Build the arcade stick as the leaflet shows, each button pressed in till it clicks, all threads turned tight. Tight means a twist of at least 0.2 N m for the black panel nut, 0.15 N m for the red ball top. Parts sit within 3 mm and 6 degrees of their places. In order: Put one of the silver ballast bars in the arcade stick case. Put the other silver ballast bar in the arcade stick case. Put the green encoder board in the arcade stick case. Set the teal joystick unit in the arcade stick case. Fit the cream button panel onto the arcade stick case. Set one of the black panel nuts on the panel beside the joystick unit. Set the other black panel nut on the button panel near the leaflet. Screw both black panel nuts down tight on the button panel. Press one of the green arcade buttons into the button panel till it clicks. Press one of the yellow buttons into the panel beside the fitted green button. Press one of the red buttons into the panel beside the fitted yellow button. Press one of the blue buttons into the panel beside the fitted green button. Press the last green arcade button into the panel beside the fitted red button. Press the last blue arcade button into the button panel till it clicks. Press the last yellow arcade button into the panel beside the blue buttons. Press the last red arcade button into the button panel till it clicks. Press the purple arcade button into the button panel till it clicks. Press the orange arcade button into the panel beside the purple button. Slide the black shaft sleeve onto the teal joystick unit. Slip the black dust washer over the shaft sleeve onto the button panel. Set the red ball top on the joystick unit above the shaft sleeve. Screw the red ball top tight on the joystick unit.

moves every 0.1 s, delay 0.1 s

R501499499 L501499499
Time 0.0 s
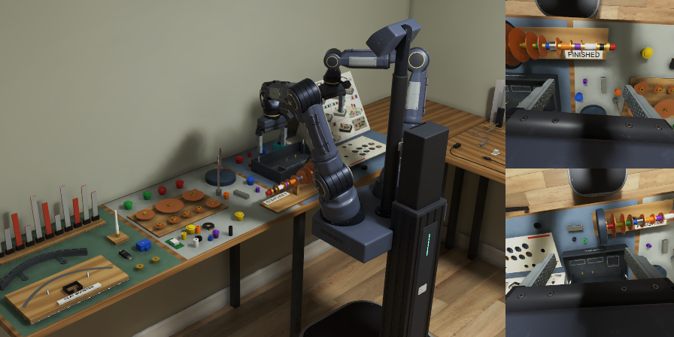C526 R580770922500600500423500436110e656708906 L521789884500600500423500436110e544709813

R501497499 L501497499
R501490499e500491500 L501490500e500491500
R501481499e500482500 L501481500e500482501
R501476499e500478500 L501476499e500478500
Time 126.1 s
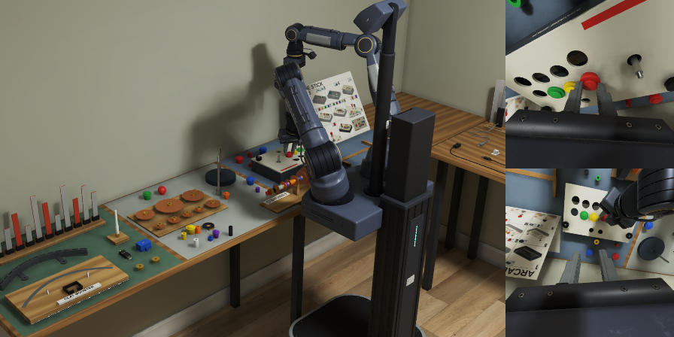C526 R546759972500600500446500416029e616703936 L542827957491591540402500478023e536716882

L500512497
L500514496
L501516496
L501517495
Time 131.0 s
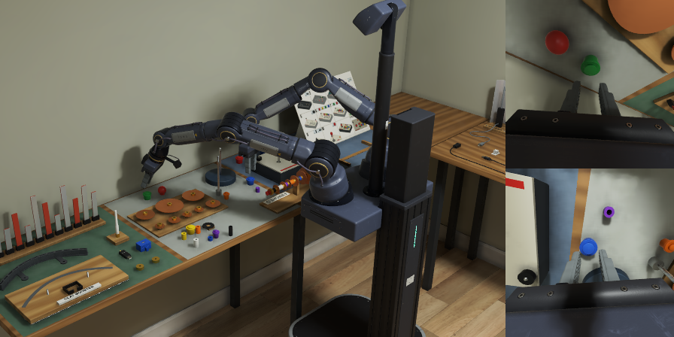C526 R501831920500600500446500416029e570733922 L396831889461591513469500405029e485752846

R502499501
hold
hold
hold
R501510500 L502508500
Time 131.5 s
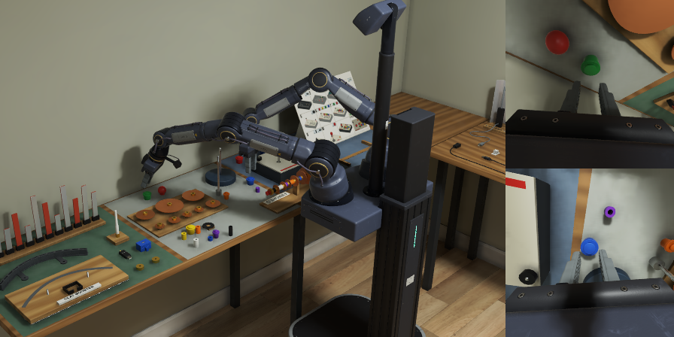C526 R501831920500600500446500416029e570733923 L396830889461591513469500405029e485752846

R500520501 L502517501
R500522501 L502521500
R501517500 L502516500
R502510500 L502508499
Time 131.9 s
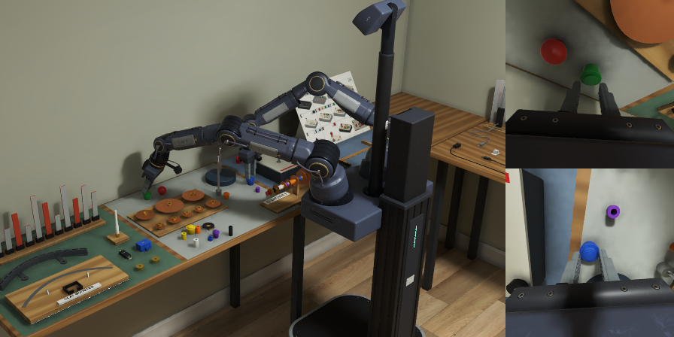C526 R501839921500600500446500416029e568737923 L396838889462591513469500405029e484755847

R502503500
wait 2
R501499499
R501498499500500500489
hold
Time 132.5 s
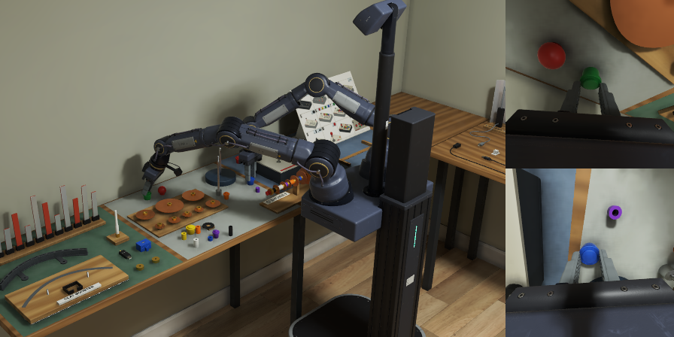C526 R501840921500600500446500416029e567739923 L397839889461591513469500405029e484757847

hold
hold
hold
hold
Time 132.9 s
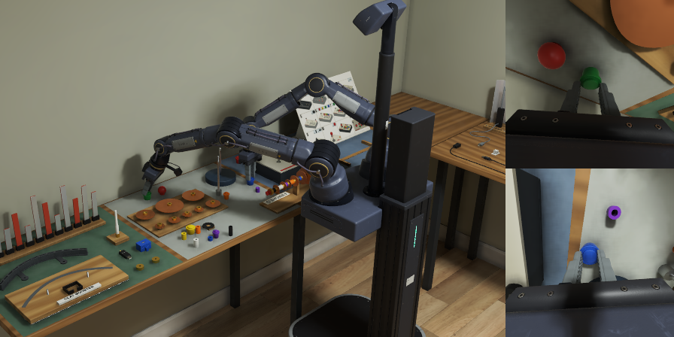C526 R501840920500600500446500416023e567738923 L397839889461591513469500405029e484756847

R502497500
R503486501
R505474504500501500500
R512464511500502500500
R520461519500503500500
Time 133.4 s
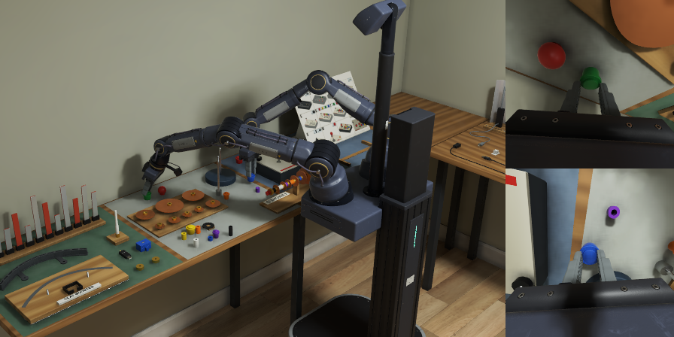C526 R502834921500600500446500416023e569735923 L397839889461591513469500405029e484756847

R527463526500504500500
R531467530500504500500
R534473532499504500500
R536478533499505500500
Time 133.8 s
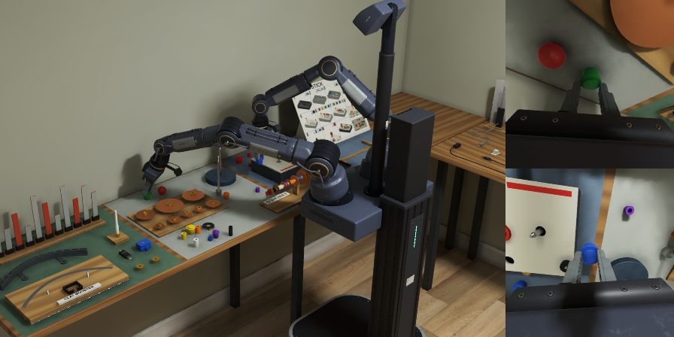C526 R512819932499600500441500419023e581721928 L396839889461591513469500405029e484757847

R538482535500505499500
R540485536501505499500e532486517
R540490535500504500500
R541494536500504500500
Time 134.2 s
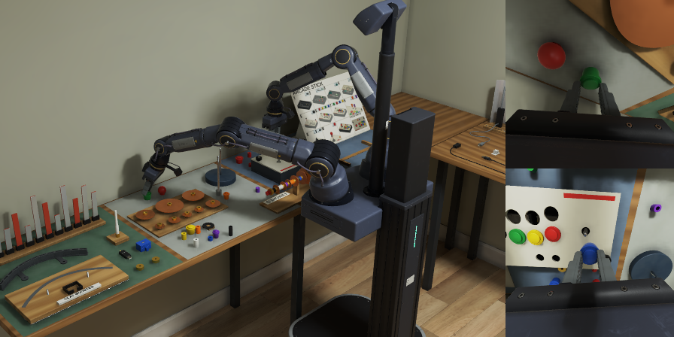C526 R528811946500600500436500423023e596713935 L397839889461591513469500405029e484757847

R541499536500504500500
R542502535500505499500
R542507535500505500500
R541511534500504500500
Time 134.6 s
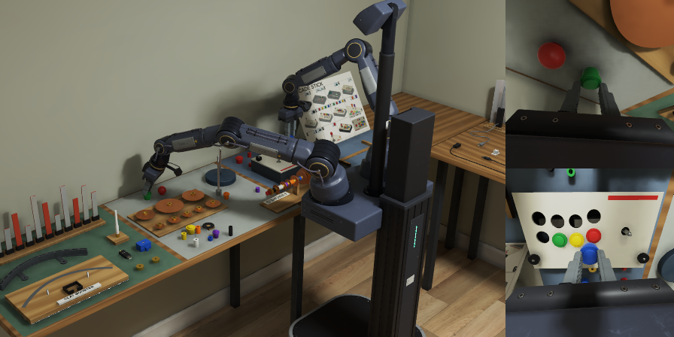C526 R545810962500600499431499428023e609709941 L397839889461591513469500405029e484757847

R537517531500503500500
R533522527501503500500
R522523518501502500500
R511521508500501500500
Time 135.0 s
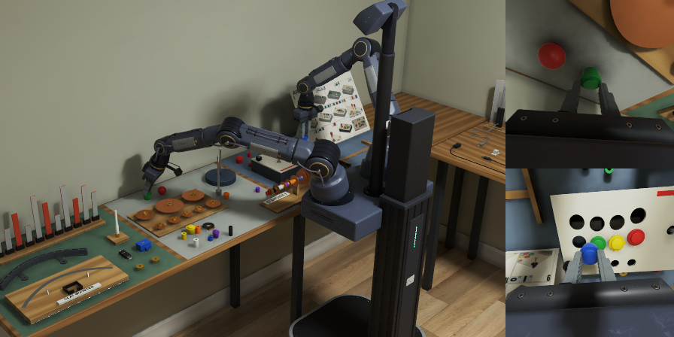C526 R561817976500600500427499432023e617710946 L397839889461591513469500405029e484757847

R505513503
hold
hold
hold
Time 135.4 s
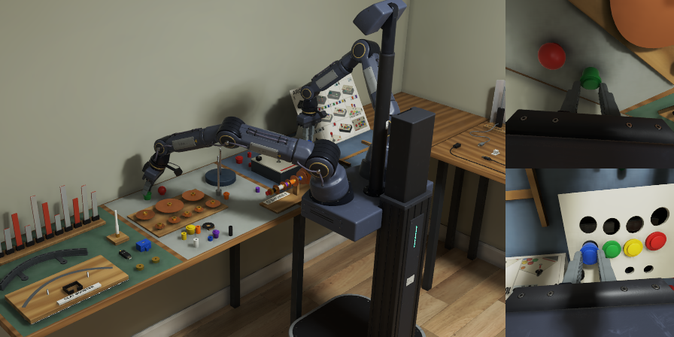C526 R564823978500600500426499432023e616713949 L397839889461591513469500405029e484757847

hold
hold
R500499499
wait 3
R501501500
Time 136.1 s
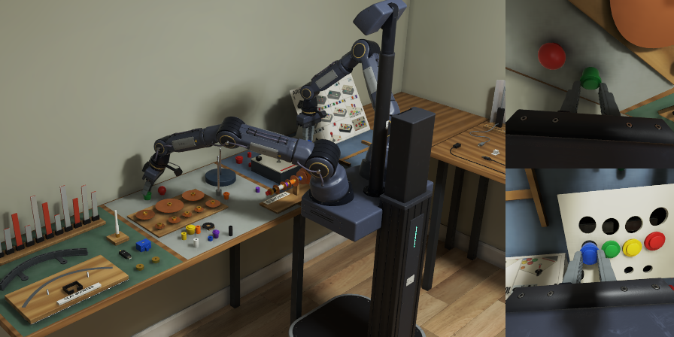C526 R564823978500600500426499432023e616713948 L397839889461591513469500405029e484757847

R501503500
R501505500500501499500
R501507500
R501508499
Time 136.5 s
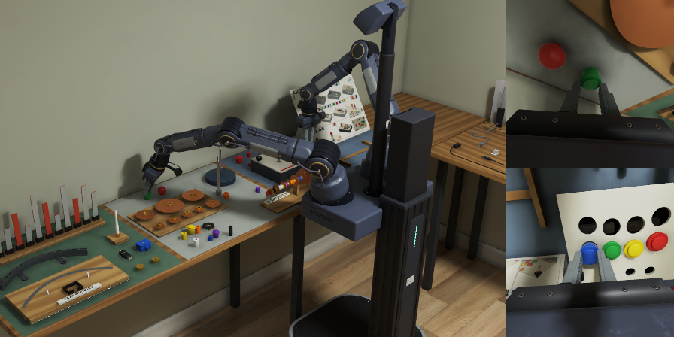C526 R564825978501600500426500433023e615713949 L397839889461591513469500405029e484757847

R501509499
R501509500
R501509500
R501510499
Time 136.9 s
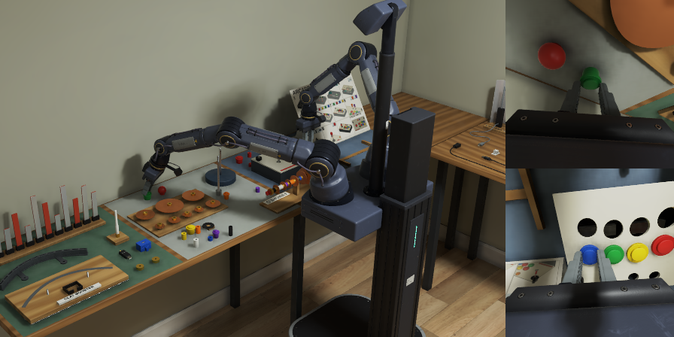C526 R564829978501600500426500433023e613715950 L397839889461591513469500405029e484757847

R501511499
R502514498
R502516498500499500500
hold
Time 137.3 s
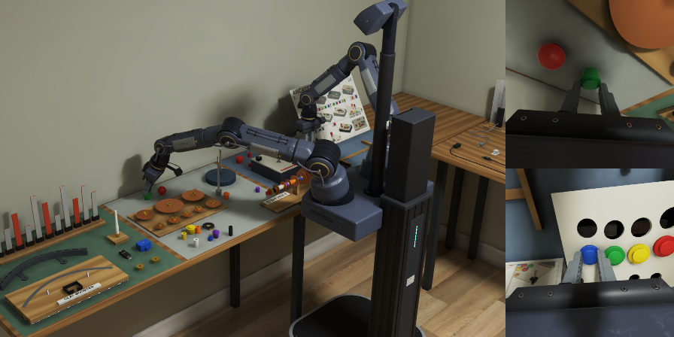C526 R564830978500600500426500433023e612716951 L397839889461591513469500405029e484757847

hold
R501507499499500500510 L501500501
R501500500499500500506
R500499500 L501500501500500500489
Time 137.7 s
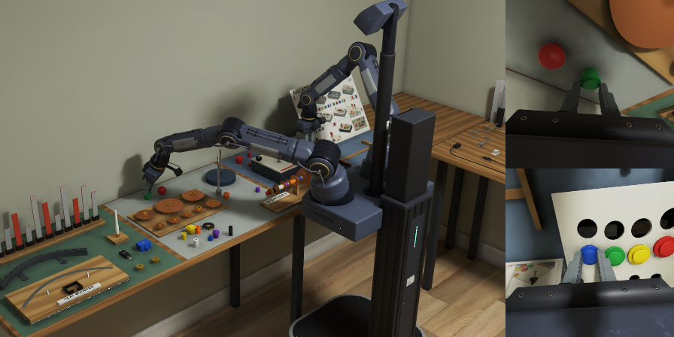C526 R564830978500600500426500433023e613716951 L397839889461591513469500405029e484757847

hold
hold
R501499499
hold
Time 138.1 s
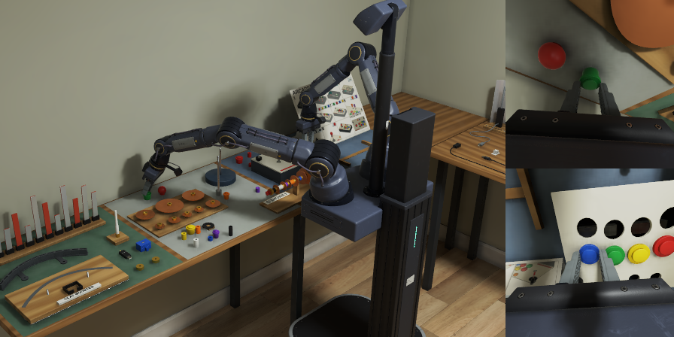C526 R564830978500600500426500433029e613716951 L397839889461591512469500405027e484757847

hold
R498494500 L503493500500501500500
R494486501501499500500 L505481501500502500500
R482482505502497501500 L512468505500505500500
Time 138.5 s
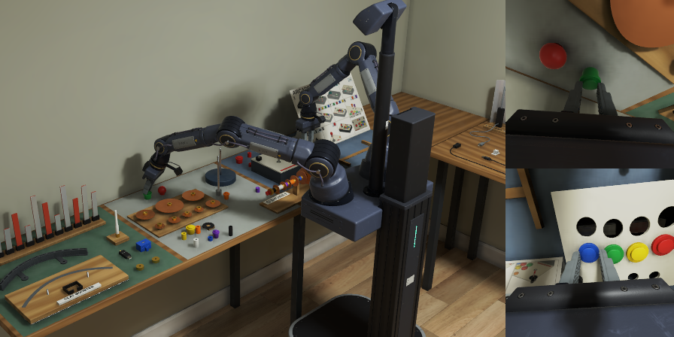C526 R563828978500600500426500433029e613715950 L397837890462591513469500405023e484756847

R466484511502495502500 L526462511500508500500
R454490515502493503500 L536464517500509500500
R450496518503492503500 L542470519500509500500
R448500520503492504500 L547475521500511500500
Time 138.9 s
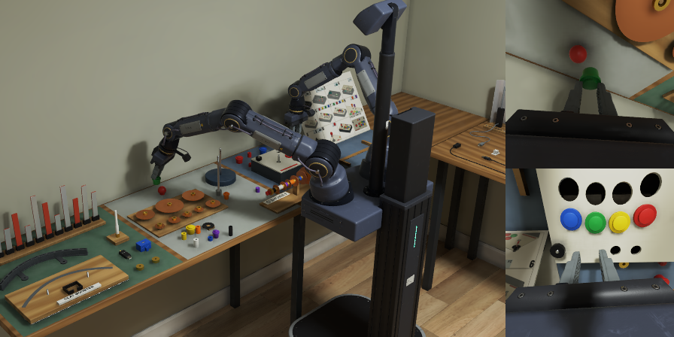C526 R547822983497600503432500426029e607718950 L409822895463591517458500409023e489740844

R449504521503492504500 L549479520500511500500e517469493
R451508521503492504500 L549482520500512499500
R454512521503493504500 L549484520500512499500
R464515517502494503500 L550486521500512500500
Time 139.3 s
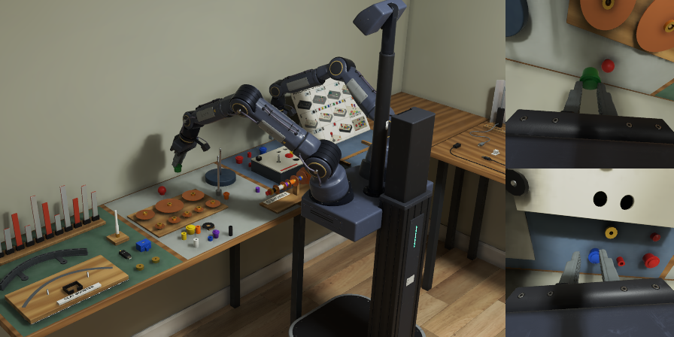C526 R525825992492599506442500419029e594732953 L429814904466591523443500418023e497724841

R477517510502496502500 L552487522500513500500
R490513505 L552488521500513499500
R498505502 L552490520500513499500
L552492521500513500500
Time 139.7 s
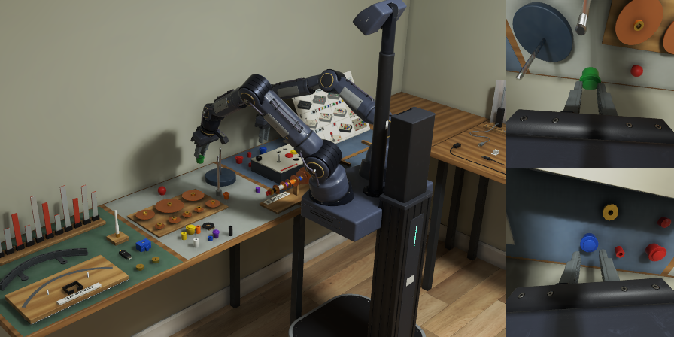C526 R515831997489599507445500416029e585746954 L452809913472591529428500431023e505715840

L552493521500513500500
L551494520500513500500
L552495520500514500500
L553496520500514500500
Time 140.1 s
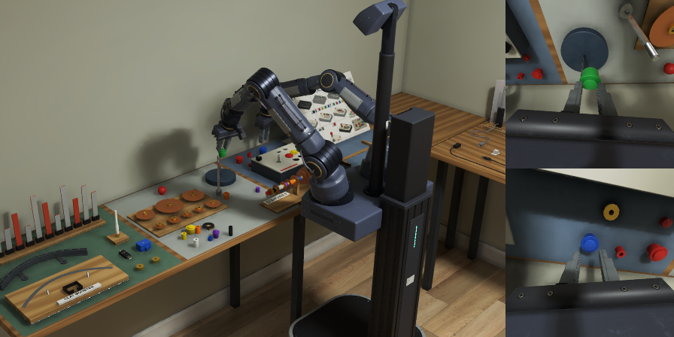C526 R515831997489599508445500416029e585746954 L474806922478591534416500446023e511709841

L553497520500513499500
L553498520500513499500e505498510
L553500520500513500500e505499513
L553501519500513500500e507500516
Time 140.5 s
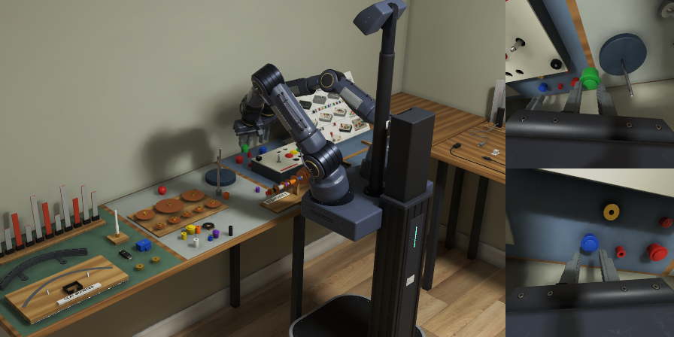C526 R516831997489599508445500416029e585746954 L497805931486591538407500465023e515707844

L553503519500512500500e507501518
L554504519500512500500e508502522
L552505519500512500500
L552508519500511499500
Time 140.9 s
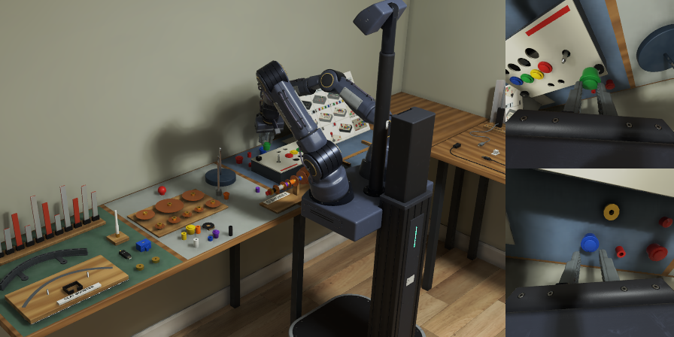C526 R516831997489599508445500416029e585746954 L520807939492591540402499482023e519706852

L553512519500511499500
L550515518501510500500
L547519517501510500500
L535522512500508500500
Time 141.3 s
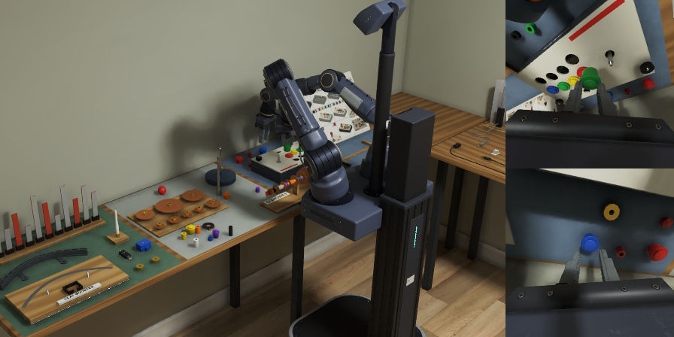C526 R516831997489599508445500416029e585746954 L542813948499591541400500498023e525708864

L520522506500505500500
L510517502
hold
L501501499
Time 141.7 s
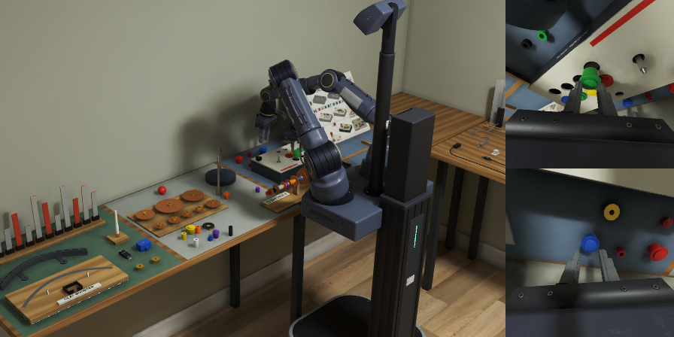C526 R516831997489599508445500416029e585746954 L550821951502591540400500505023e530712874

hold
hold
R499509499 L499502497
R499519499500500501500 L498504497
R499521499 L498506498
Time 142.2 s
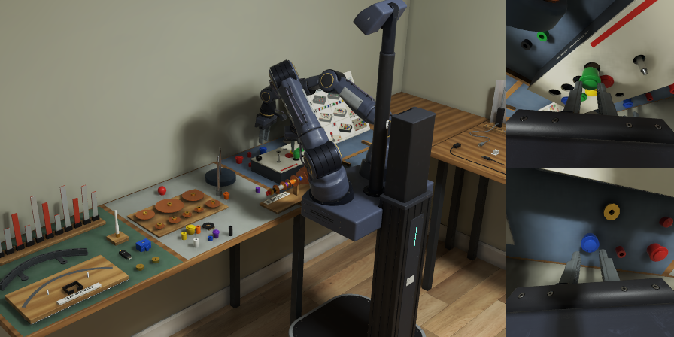C526 R515833997489599508445500416029e585747954 L550822950502591540400500504023e531712874

R500517499 L499507499
R500510499 L500509499
L500509498
L501509499
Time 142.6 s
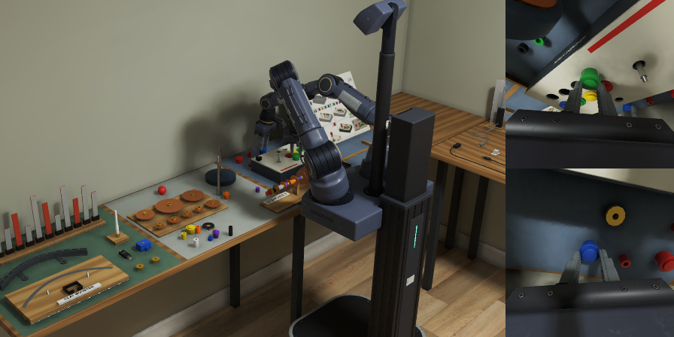C526 R515840997488599508445500416029e584751955 L550825950502591540400500504023e531713876

L500509499
L500510499
L500512497
L500514496
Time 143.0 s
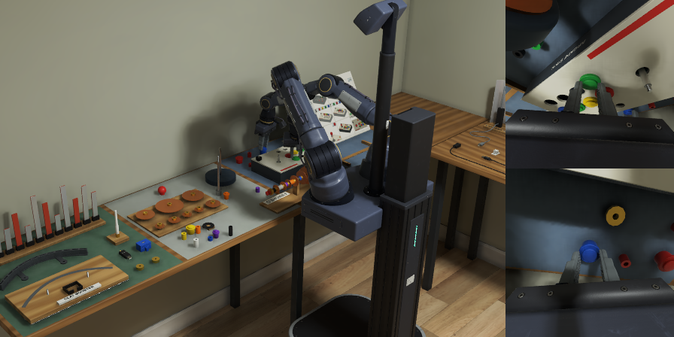C526 R515840997488599508445500416029e584751955 L550828950502591541400500505023e533715879

L500517496
hold
L500517496
hold
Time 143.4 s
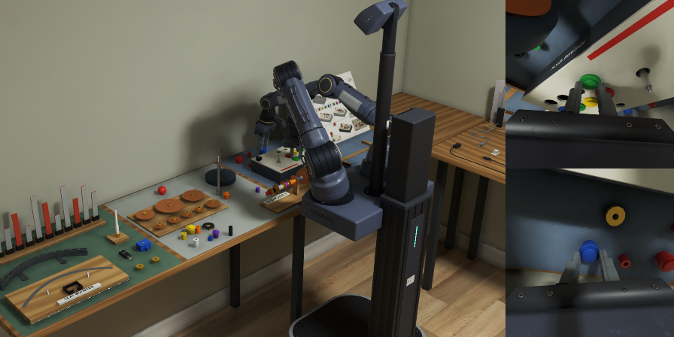C526 R515840997488599508445500416029e584751955 L550829950502590543400500505023e534714879

hold
R500500499 L500508497497500500510
R500499499500500500489 L500500497497500500506
R501498498 L500499498
R501498498 L500498498
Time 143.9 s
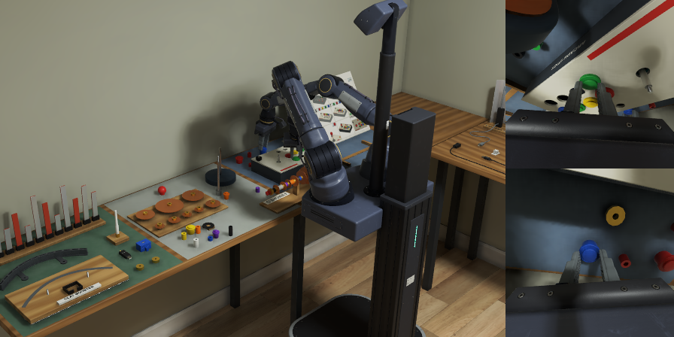C526 R515840997488599508445500416029e584751955 L550829950502591541400500505023e533715879

hold
hold
hold
R501497499 L500498498
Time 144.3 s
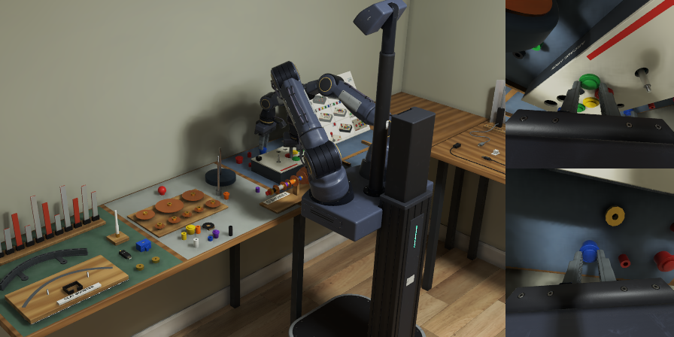C526 R515840997488599508445500416022e584750955 L550828950502591540400500505029e532715878

R503486498 L498492494500499500500
R506473495 L495486488499497500500e492492486
R517465487 L486487475499494500500e492488479
R529464480 L476492463498491500500
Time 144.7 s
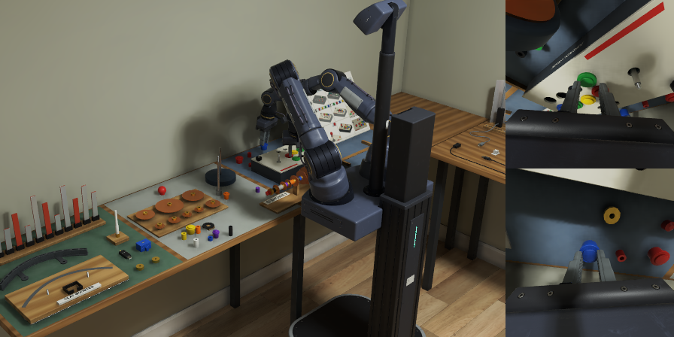C526 R517832995488599508445500416022e586745954 L548824946501592540400500502029e531712875

R537467475499499500500 L470496455497488500500
R540474472e535458494 L468498454496486500500
R542481471e535463491 L467500455496486499500
R545484470e535464488 L465501454496485499500
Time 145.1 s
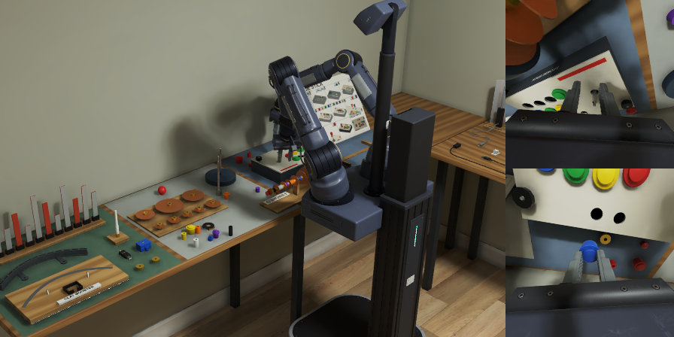C526 R533819985487599507446499416022e600724951 L534823928494593535401500483029e530705863

R545489469e533469486 L465502454496484499500
R546494468e532473485 L464502455495484499500
R545502469e528479487 L464503454495484499500
R541509473e521485490 L464503455496483498500
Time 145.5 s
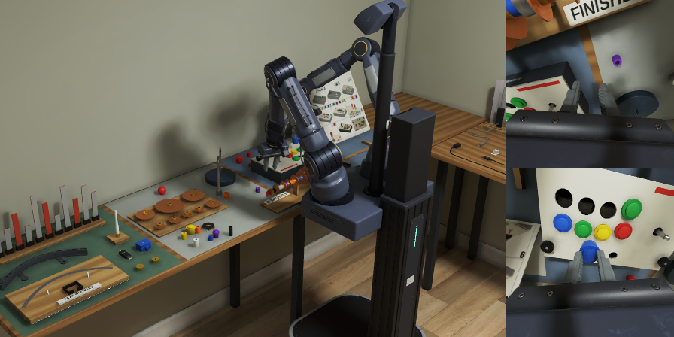C526 R552815971487599507446499416022e615710945 L518824908489596527408500461029e526702851

R529516482e509495496 L464503455496482498500
R514518491e498503502 L464502456496483498500
R506512497 L464502456496483497500
R502504499 L464502456496483497500
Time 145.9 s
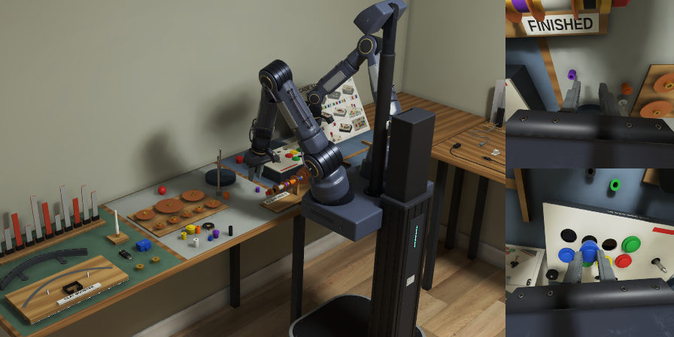C526 R562822965488599507446499416022e620706942 L502825889486597518422500438029e521702839

R501500499 L464502457496482497500
L465502457496482497500
L465502458497483497500
L464502457497483497500
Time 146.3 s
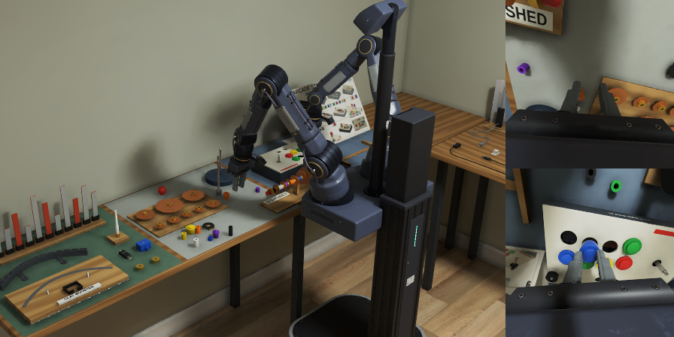C526 R563823965488599507446499416022e620707943 L487826870488599509441500420029e518703829

L464502456498483497500
L465502458498484496500
L465502458498485496500
L465502458498485497500
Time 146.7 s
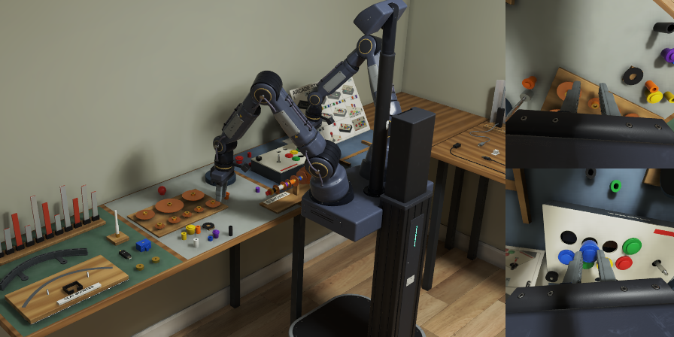C526 R562822965488599507446499416022e620707943 L470828852492600504463500407029e513706822

L465501457499485497500
L465501459499486497500
L466502460499487497500
L468502463499489497500
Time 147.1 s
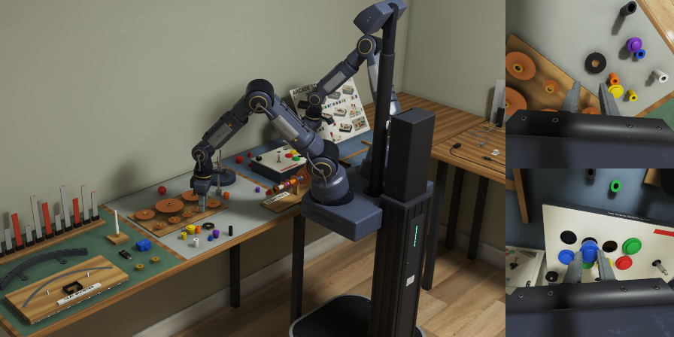C526 R562822965488599507446499416022e620707943 L454829834497600501484500401029e508711817

L476504471499492498500
L486507482500495499500
L494504492e494507495
Le498503496
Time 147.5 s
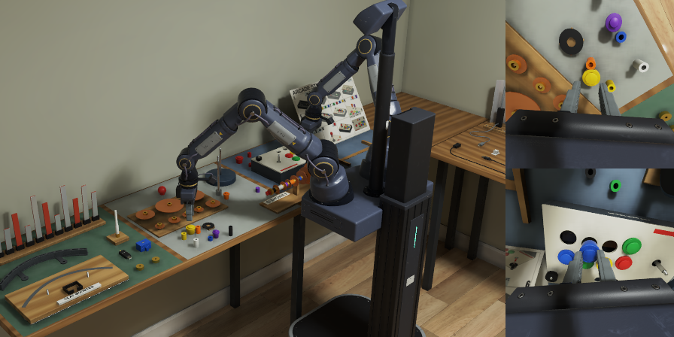C526 R562822965488599507446499416022e620707943 L445831823501600500495500400029e501718815

L501499500
hold
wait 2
L502499501
L503499501
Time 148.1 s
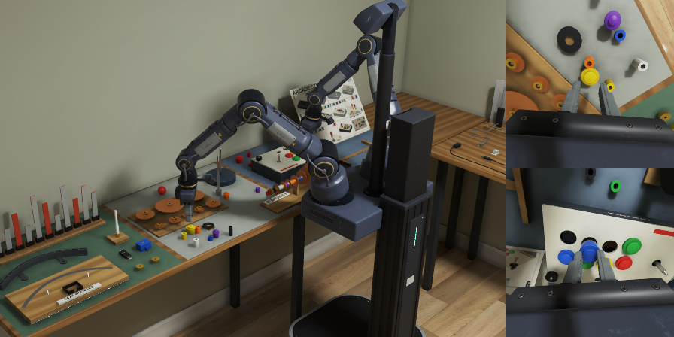C526 R562822965488599507446499416022e620707943 L445831823500600500494500400029e501719813

hold
hold
hold
R501501500501500500500 L502509500
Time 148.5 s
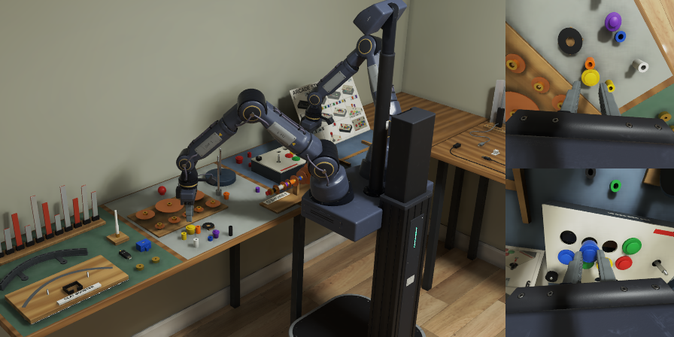C526 R562822965488599507446499416022e620707943 L445831823500600500494500400029e501718813

R501503499 L503518500
R501506499 L502520499
R501507500 L502517499
R502508500 L501509499500500501500
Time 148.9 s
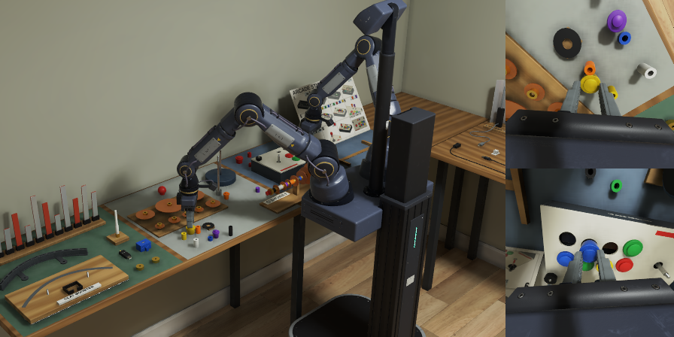C526 R562825964488599508446500416022e618707943 L446838823500600500494500400029e498722814

R502509500 L501502500
R502510500
R501509500
R501509499
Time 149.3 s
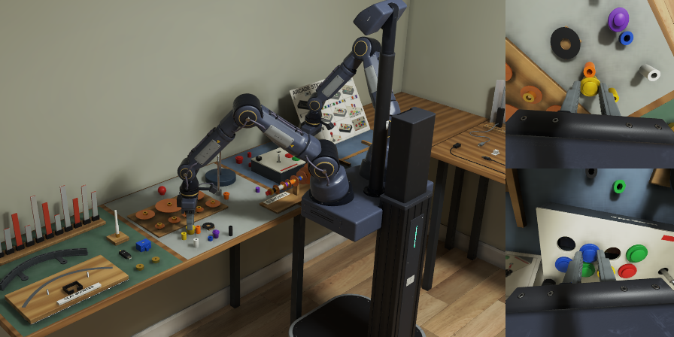C526 R563829965488599508446500416022e616709944 L446840823500600500494500400029e497723814

R501510499
R502513499
R502514499499500499500
R503514499
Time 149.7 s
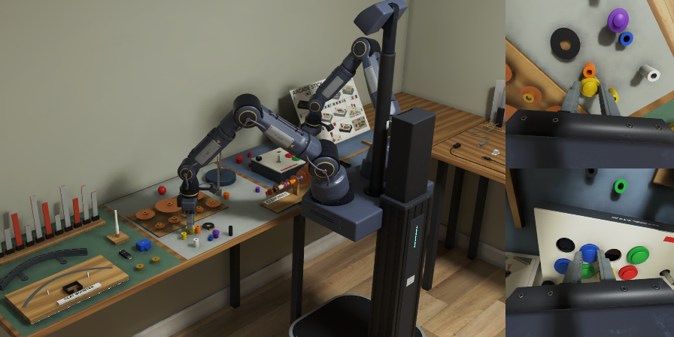C526 R562830965488599508446500416022e615709944 L446840823500600500494500400029e497723814

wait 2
R502507499499500499510
R501500500499500499507 L501500500500500500489
R501498500500500500500 L501500500
hold
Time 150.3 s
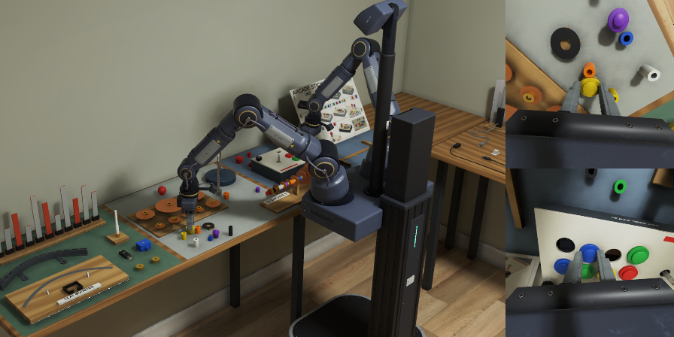C526 R562829965489599507446500416023e615710945 L446840823500600500494500400029e497723814

hold
hold
hold
hold
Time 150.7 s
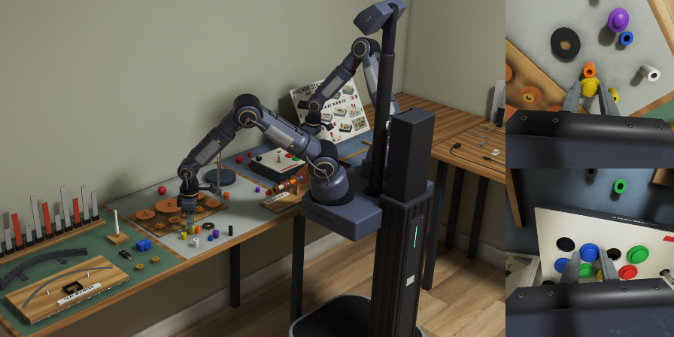C526 R562829965488599508446500416029e615709944 L446840823500600500494500400024e497723814

hold
R502498499 L502497500
R505488499 L503486502500501500500
R512478497499500499500 L505473505500503500500
R527476495499500498500 L515466516500506501500
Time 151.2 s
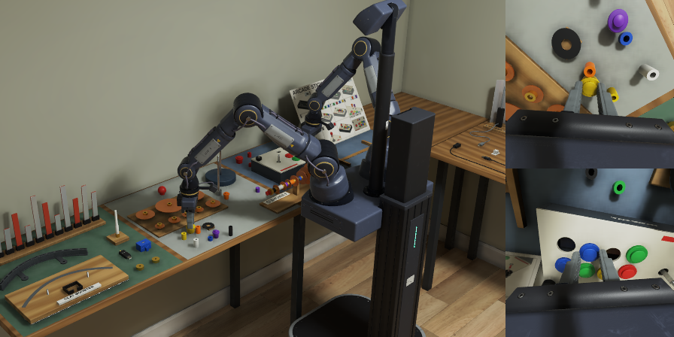C526 R563827964489599508446500416029e617708943 L446838823500600500494500400023e499721814

R542480492498500497500 L524466527500509500500
R552486490498500497500 L531472535499510500500
R554490489498500497500 L534479540500511500500
R554494489498500496500 L535485540500511500500
